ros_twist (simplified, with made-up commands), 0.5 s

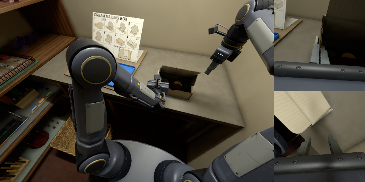R 514 -209 215, 4 4 -100, 83 -56 1, 45. L 518 17 89, 97 2 -25, 3 -100 5, 2. Base. Head 16 52. Camera 45 20 545, 59 17 -79, 28 -96 0

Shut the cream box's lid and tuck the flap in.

right_twist: {linear: {x: 0.040, y: 0.142, z: 0.027}, angular: {x: -0.11, y: -0.01, z: 1.05}}
right_gripper: {position: 0.045}
left_twist: {linear: {x: 0.000, y: 0.000, z: 0.000}, angular: {x: 0.00, y: 0.00, z: 0.00}}
left_gripper: {position: 0.000}
cmd_vel: {linear: {x: 0.000, y: 0.000}, angular: {z: 0.000}}
head: {pan: 0.00, tilt: 0.00}
